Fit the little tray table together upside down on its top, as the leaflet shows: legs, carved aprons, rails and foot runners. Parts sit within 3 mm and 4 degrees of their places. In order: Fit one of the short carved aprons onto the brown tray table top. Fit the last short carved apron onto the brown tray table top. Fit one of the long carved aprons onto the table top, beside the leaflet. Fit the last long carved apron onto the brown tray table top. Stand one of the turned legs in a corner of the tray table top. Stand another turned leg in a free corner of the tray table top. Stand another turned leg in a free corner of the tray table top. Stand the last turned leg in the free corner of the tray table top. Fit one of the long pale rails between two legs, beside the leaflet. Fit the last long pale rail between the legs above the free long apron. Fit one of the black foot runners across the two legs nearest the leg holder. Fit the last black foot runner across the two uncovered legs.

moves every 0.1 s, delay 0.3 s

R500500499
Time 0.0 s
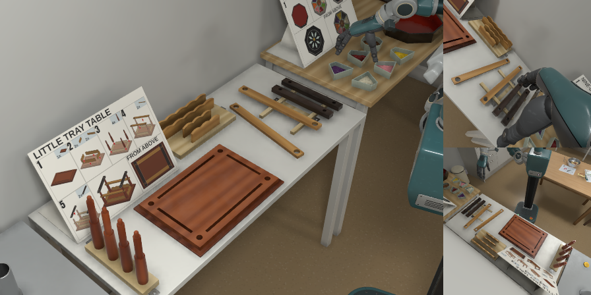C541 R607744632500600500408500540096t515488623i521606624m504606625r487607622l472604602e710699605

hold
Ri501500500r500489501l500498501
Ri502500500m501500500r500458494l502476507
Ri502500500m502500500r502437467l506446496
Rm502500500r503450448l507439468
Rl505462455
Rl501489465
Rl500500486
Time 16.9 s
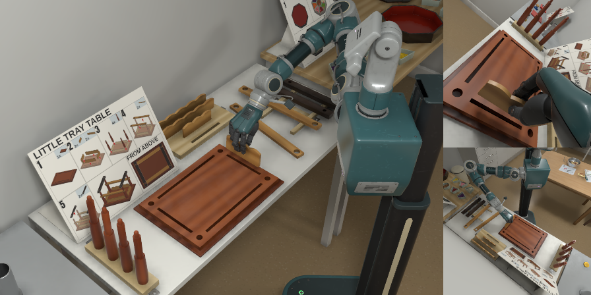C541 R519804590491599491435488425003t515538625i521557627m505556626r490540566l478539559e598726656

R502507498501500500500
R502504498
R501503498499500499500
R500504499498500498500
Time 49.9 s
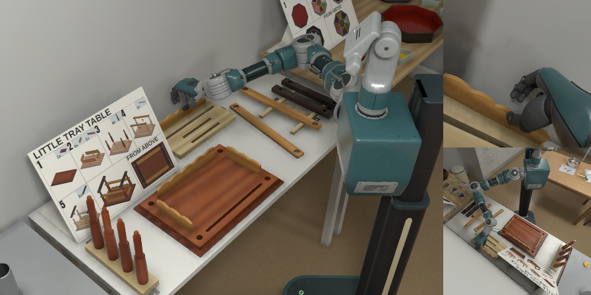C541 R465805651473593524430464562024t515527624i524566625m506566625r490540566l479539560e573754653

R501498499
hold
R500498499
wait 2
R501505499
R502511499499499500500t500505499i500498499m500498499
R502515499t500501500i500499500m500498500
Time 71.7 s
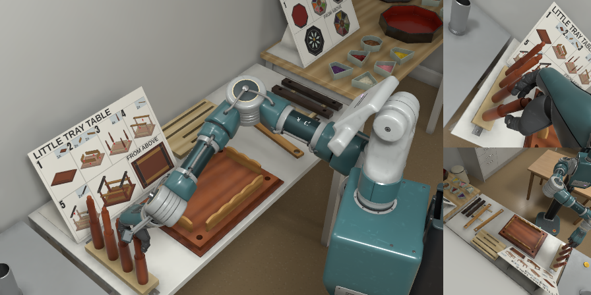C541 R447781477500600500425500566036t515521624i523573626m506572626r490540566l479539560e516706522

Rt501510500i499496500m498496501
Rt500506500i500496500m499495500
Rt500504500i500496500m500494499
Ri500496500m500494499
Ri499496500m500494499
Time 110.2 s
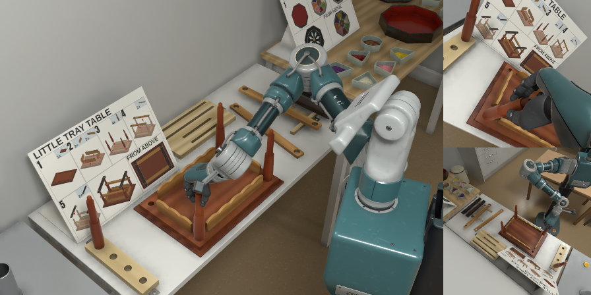C541 R484781513500600500425500566012t516532625i521559625m505560625r490540566l478539560e557704554

hold
Rt499490500i498504500m501504500
Rt498489499i500504499m501504499
Rt499495500i501504500m500505500
Ri501505500m500506500
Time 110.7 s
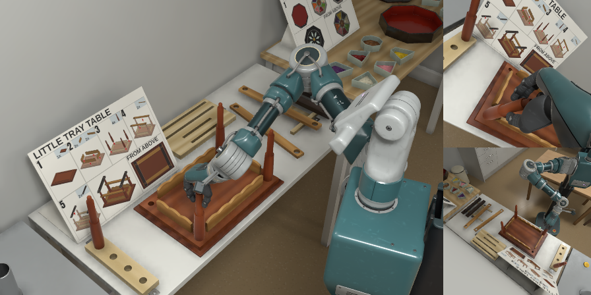C541 R485781513500600500425500566023t514525625i521562625m505563625r490540566l478539560e557704554

Rt500501500i501506501m499506501
Rt500502499i500506500
Rt500502499i500504500m499502500
Rt499502500m499501500
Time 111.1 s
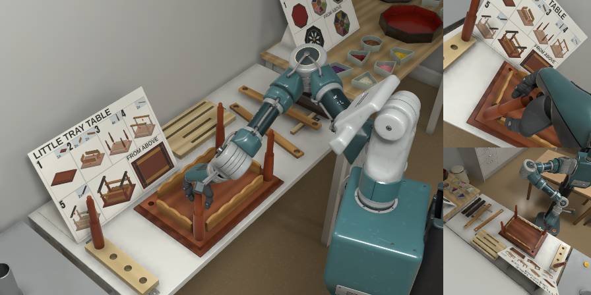C541 R485781513500600500425500566035t513518625i521568625m506569625r490540566l478539560e557704554

hold
hold
R501491499t503494500i503506500m502507500e502493499
R500481499t503493500i503507500
R500470499
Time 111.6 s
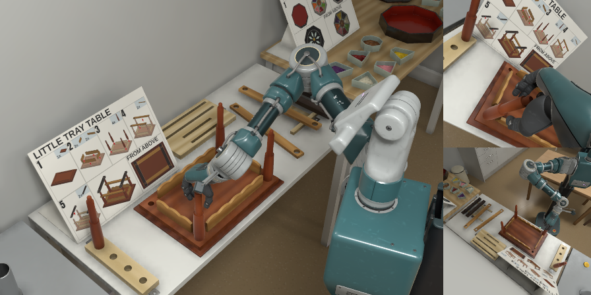C541 R485781513500600500425500566036t512521624i521573625m504572625r490540566l478539560e557704554

R500463499
R495459498
R487462497e499482495
R474474496e486484490
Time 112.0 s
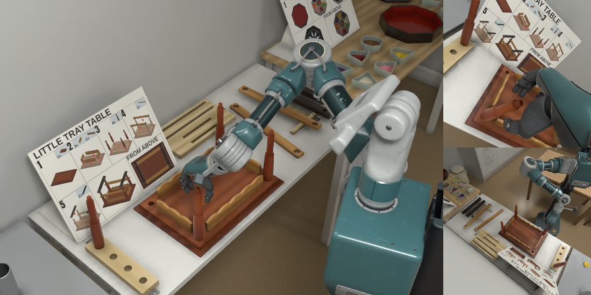C541 R484773513500600500425500566049t515515624i524579625m506579626r490540566l478539560e558700554

R463486495
R454495494
R449499493
R448500493e462500478
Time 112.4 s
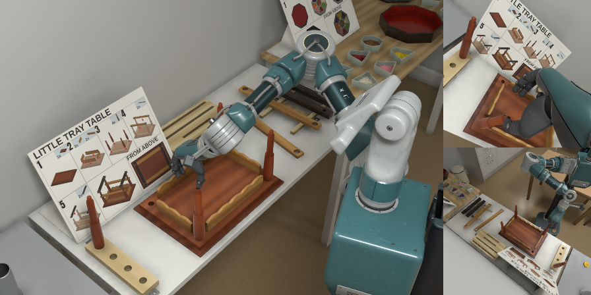C541 R477760513500600500425500566050t515514624i524579625m506579626r490540566l478539560e557693552

R447500493e462500475
R447499493
R447500493
R447500494
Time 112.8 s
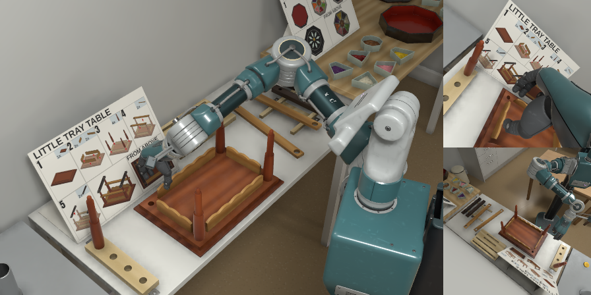C541 R456759510501600500425501566050t515514624i524579625m506579626r490540566l478539560e542693544

R447500494
R451500494e467511465
R456500494
R464503495
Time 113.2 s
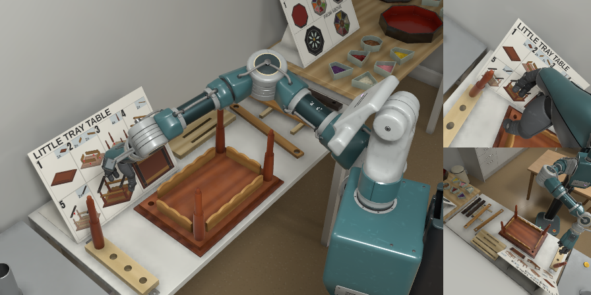C541 R434759508501600499425501566050t515514624i524579625m506579626r490540566l478539560e527695533

R473509497
R484512499
R493512499
R499507499
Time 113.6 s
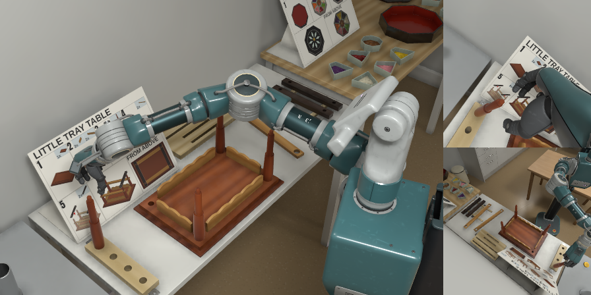C541 R416760506501600499424501566050t515514624i524579625m506579626r490540566l478539560e515700520

hold
hold
hold
R501507498t500504500i500497500m500497500
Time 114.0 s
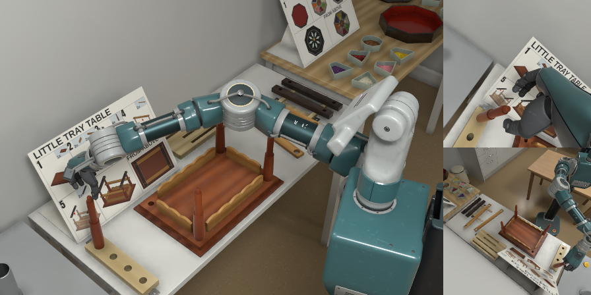C541 R413764506500600499425501566050t515514624i524579625m506579626r490540566l478539560e512704516

R501514498501501500500t500506500i500495500m500495500
R501519498m500495500
R501520499t500504500i500495500m500496500
R501524499t500504499i499498500m500498499
R501527499t500501500i500499500m500499500e496513495
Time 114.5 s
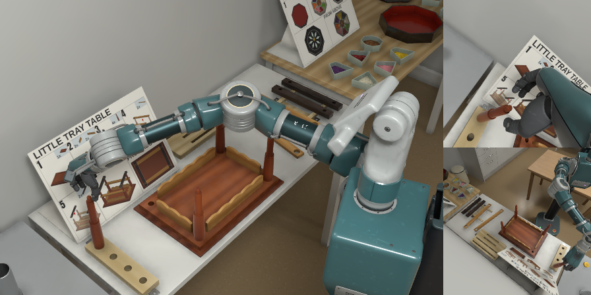C541 R413767506500600500425500566044t515517624i524577625m506576626r490540566l478539560e511706516

R501523499t500503500i500498500m500497500
R501516498t500510499i500495500m500494499r500500498l501500498
R502509498t500502500i500499500m500499500r499500500l501500500
Rt500497500i500501500m500502500r500500501
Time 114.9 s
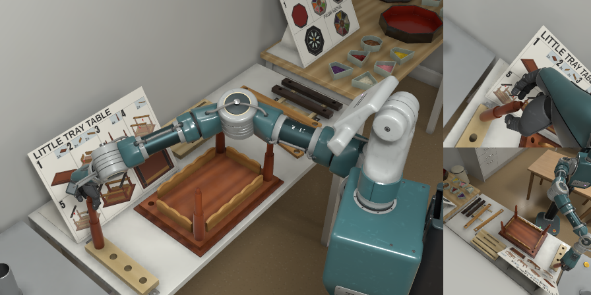C541 R413777506500600500425500566036t515522624i524573625m506573625r490540566l478539560e510711515

Rl500500501
hold
Rt501506501i497496501m498496501
Rt500508501i498496501
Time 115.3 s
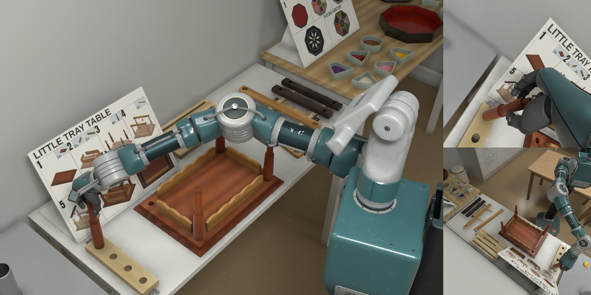C541 R413781506500600500425500566030t515525624i524571625m506570625r490540566l479539559e510713514

Rt500508501m498496501
Rt500507500i500496500m499495500
Ri500496500m500495500
Ri499495500m500494500
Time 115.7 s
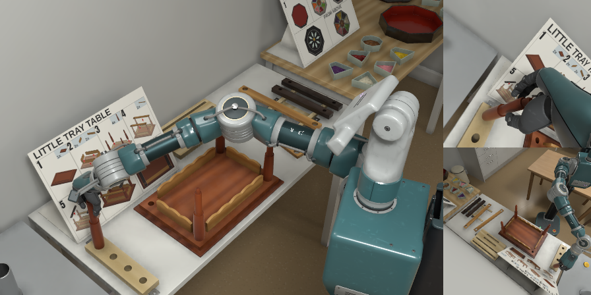C541 R413781506500600500425500566027t516527625i522569626m505569626r490540566l479539560e510713514

Ri499495499m500495499
Ri500495499m500495498
Rt500503499i500495499m501494498
Ri500495499m501493497
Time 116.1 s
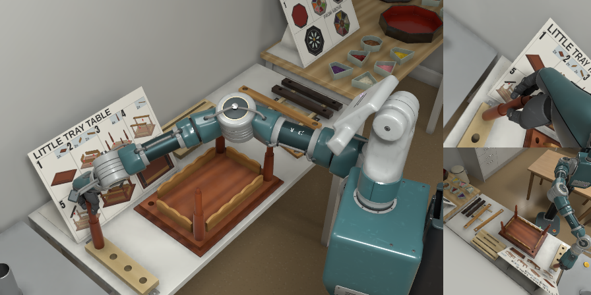C541 R413781506500600500425500566016t516533625i522564626m504563626r490540566l479539560e510713514

hold
Rt499506498i499495499
Rt499508498
Rt499510497m500497499
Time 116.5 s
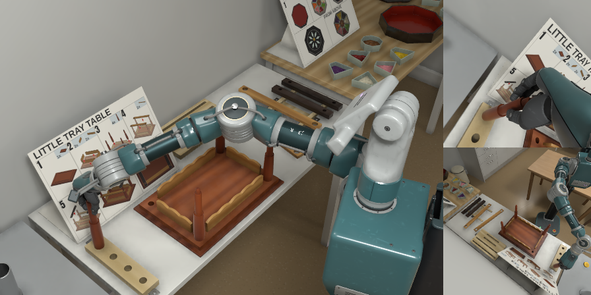C541 R413781506500600500425500566013t516531625i521560626m504559625r490540566l479539560e510713514

R501496499
R501491499
R502482500
R504473502
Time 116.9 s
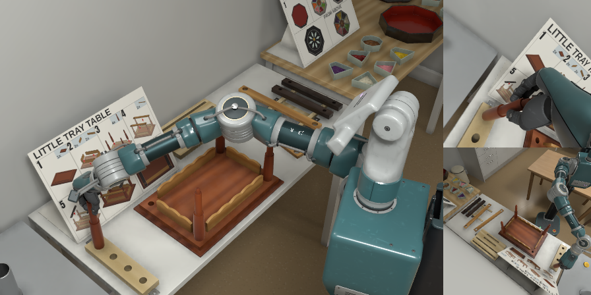C541 R413781506500600500425500566013t515531625i521559626m504559625r490540566l479539560e510713514

R508466508
R513464514
R520468523e518478523
R526474530
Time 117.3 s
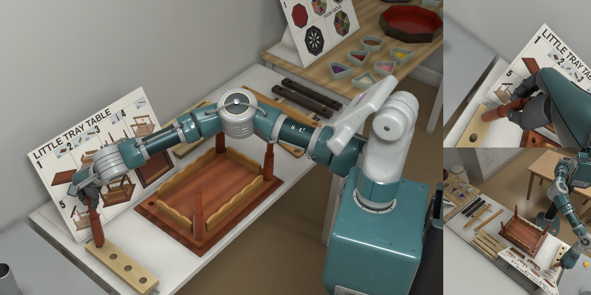C541 R414775507500600500425500566013t515532625i521559626m504559625r490540566l479539560e511710516

R531484537
R534491540
R535496541
R534498540e535499531
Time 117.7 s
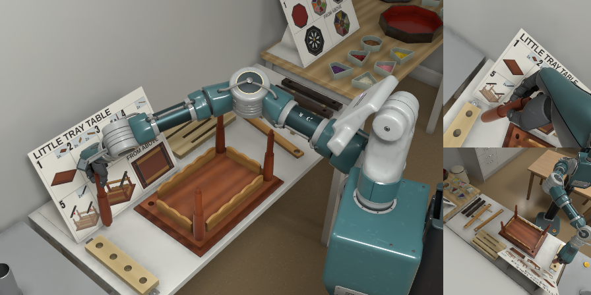C541 R421762516500600501425500566013t515532625i521559626m504559625r490540566l479539560e519701526

R532500536e533499526
R529500532e529499521
R523500525
R517500519
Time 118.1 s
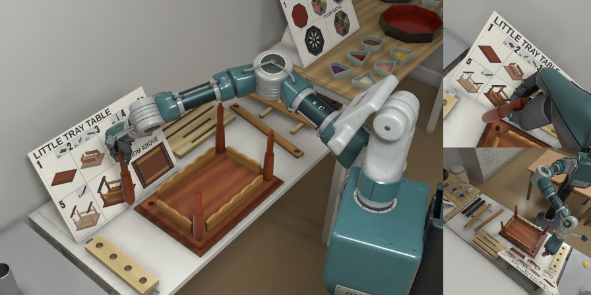C541 R435760533500600500425500566013t515532625i521559626m504559625r490540566l479539560e534699540

R510499511
R506499506
hold
hold
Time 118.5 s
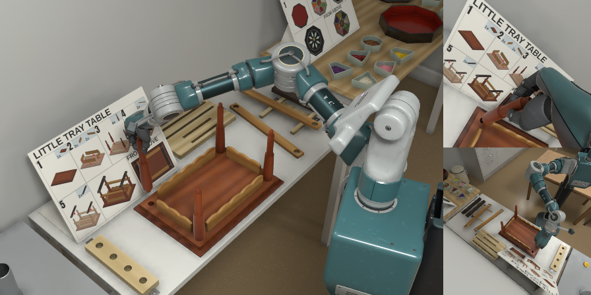C541 R445761545500600500425500566013t515532625i521559626m504559625r490540566l479539560e544699547

hold
R501503499
R500507499
R500512499
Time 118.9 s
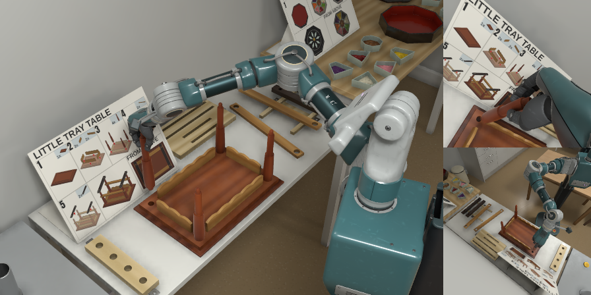C541 R446761546500600500425500566013t515532625i521559626m504559625r490540566l479539560e546699548

R499514499
R500517499
R500517499
R500515498
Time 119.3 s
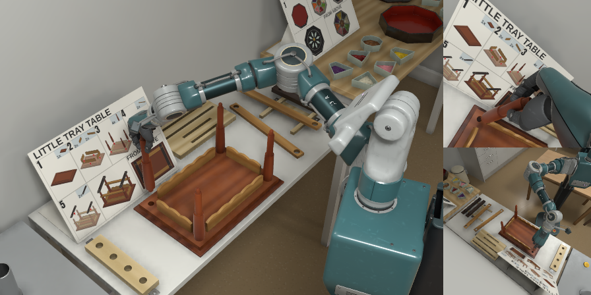C541 R446763547500600500425500566013t515532625i521559626m504559625r490540566l479539560e545701548

R501511498e497504499
R501506498e498501499
R501502499
hold
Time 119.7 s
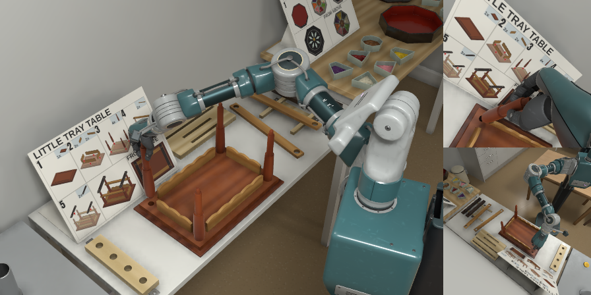C541 R446770547500600500425500566013t515532625i521559626m504559625r490540566l479539560e544704548

R500500499
hold
R501499498
hold
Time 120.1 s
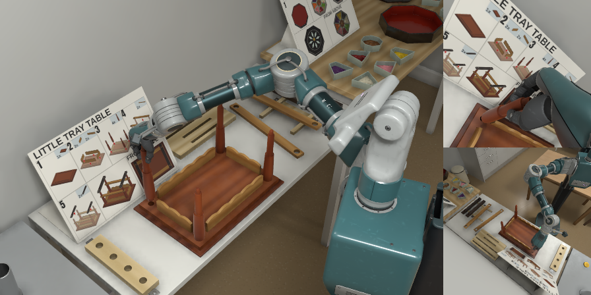C541 R445773547500600500425500566013t515532625i521559626m504559625r490540566l479539560e544704548

R501499499
R501501499
R501502498
R501502498
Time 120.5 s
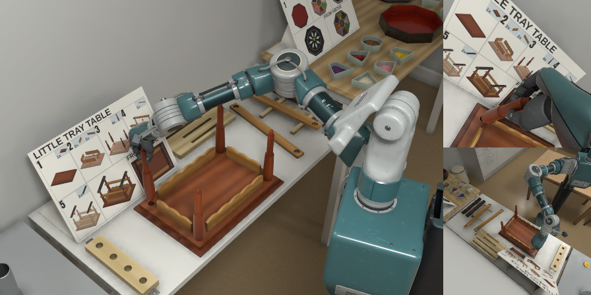C541 R445773547500600500425500566013t515532625i521559626m504559625r490540566l479539560e544704548

hold
hold
hold
R500501498
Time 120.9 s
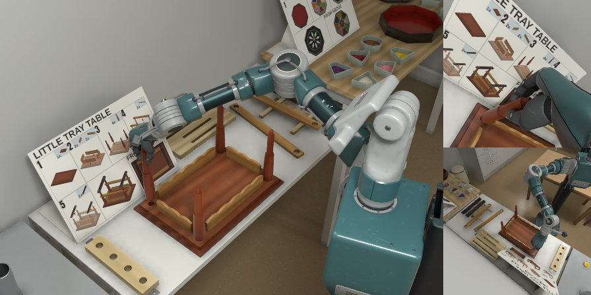C541 R445774547500600500425500566013t515532625i521559626m504559625r490540566l479539560e544705548

R499503498
R499504498
R500504498
R501503498
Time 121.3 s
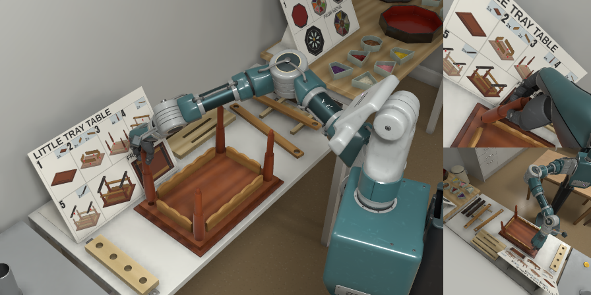C541 R445774546500600500425500566013t515532625i521559626m504559625r490540566l479539560e544705548

R501503499
R501504500
R500505500
R501506499
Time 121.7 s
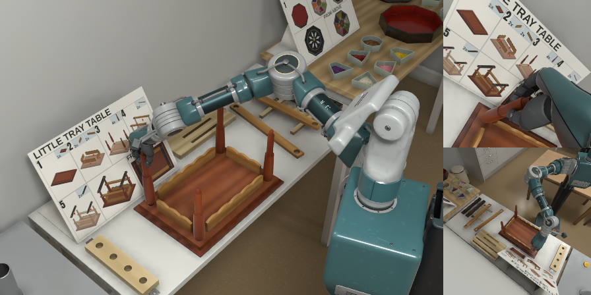C541 R445776546500600500425500566013t515532625i521559626m504559625r490540566l479539560e543706548

R501505498
R501503498
hold
hold
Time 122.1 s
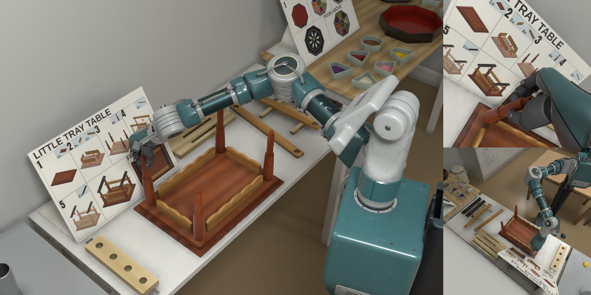C541 R445779547500600500425500566013t515532625i521559626m504559625r490540566l479539560e543707548

hold
R501501499
R501503499
R501504499
R501503499
hold
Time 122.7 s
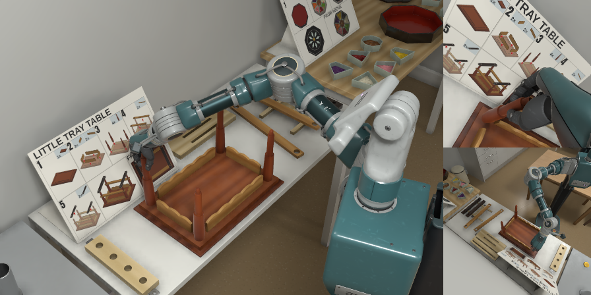C541 R445780546500600500425500566013t515532625i521559626m504559625r490540566l479539560e542708548

hold
Rt498490500i499504500m500504500
hold
Rt499489500i499504500m501504500
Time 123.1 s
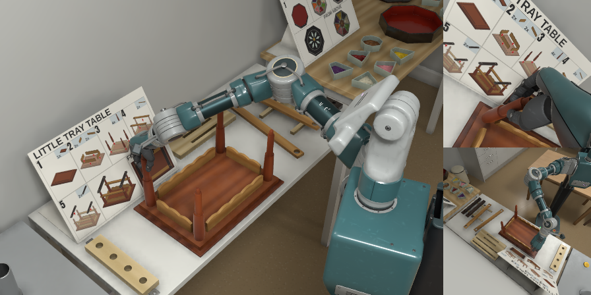C541 R445781547500600500425500566013t515532625i521559626m504559625r490540566l479539560e542708548

Rt498491499i500504500m501504499
Rt499497500i501504500m500504500
R501499498t499501500i501504500m499505500
Rt500503500i501504500m499506501
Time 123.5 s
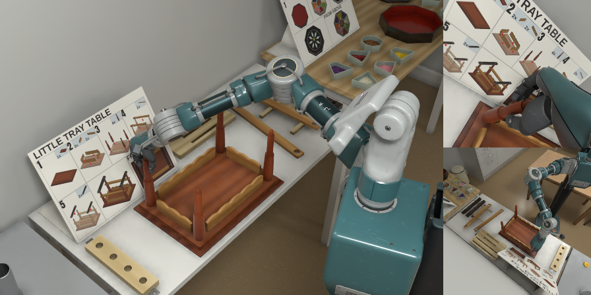C541 R445781547500600500425500566027t513521625i520563626m505563625r490540566l479539560e542708548

Ri500504500m500506501
Ri500505500m500504500
hold
hold
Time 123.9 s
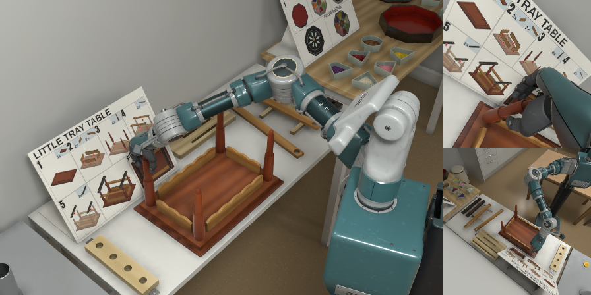C541 R445781547500600500425500566033t512520624i521568626m504569625r490540566l479539560e542708548

hold
R500492499t502500500i503500500m502500500
R500484499
R500473498e504487500
R501468498t501500500e503484499
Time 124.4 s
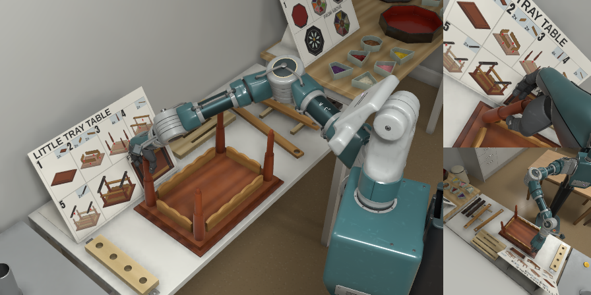C541 R445781547500600500425500566037t513521624i521573626m504573625r490540566l479539560e542708548

R501464498
R501466499
R500470499
R500478499
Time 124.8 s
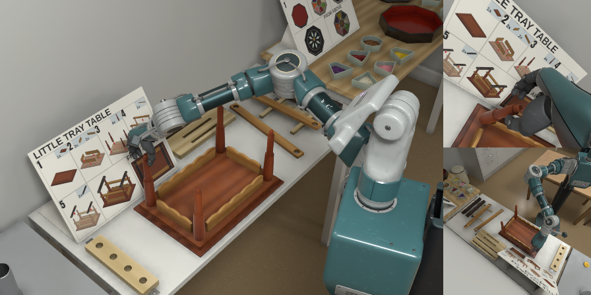C541 R445772547500600500425500566036t514521624i524573626m506573625r490540566l479539560e543704548

R500488498
hold
hold
R501499499
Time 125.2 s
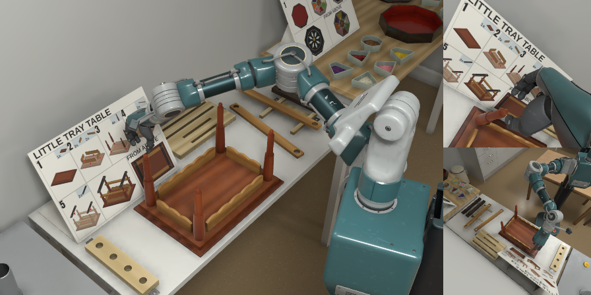C541 R445760547500600500425500566036t515521624i524573626m506573625r490540566l479539560e545699548

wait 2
B500498500
B500495500
B500490500
B499484500
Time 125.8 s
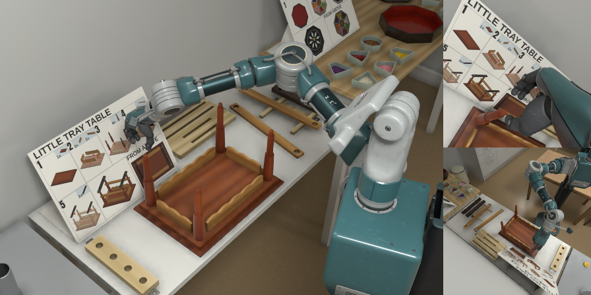C541 R445759547500600500425500566036t515521624i524573626m506573625r490540566l479539560e545699548

B499478500
B498472500
B498468499
B498463499
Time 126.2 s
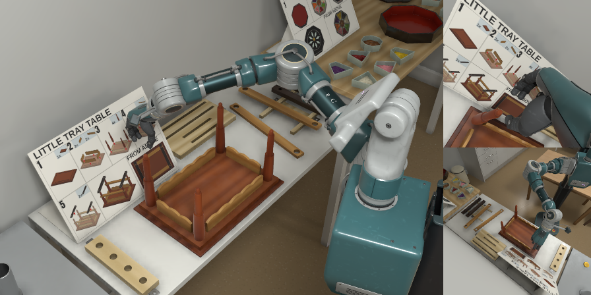C541 R446759550500600500425500566036t515521624i524573626m506573625r490540566l479539560e547699551

B498460499
B498456500
B497453500
B497449500
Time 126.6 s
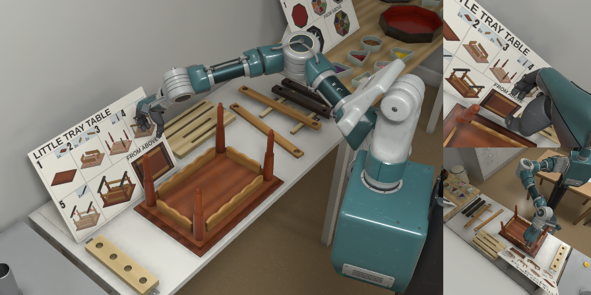C541 R452759562500600500425500566036t515521624i524573626m506573625r490540566l479539560e552699563

B497447500
B498446499
B497445499
B497444499
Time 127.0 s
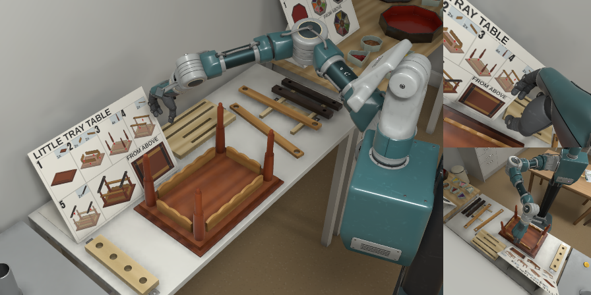C541 R460759579500600500425500566036t515521624i524573626m506573625r490540566l479539560e560699580

B497444500
B497444500
B497445500
B497447499
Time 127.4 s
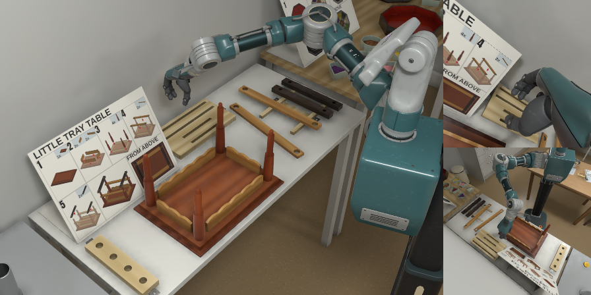C541 R469759600500600500425500567036t515521624i524573626m506573625r490540566l479539560e569699601

B498450499
B498452499
B498455500
B498459500
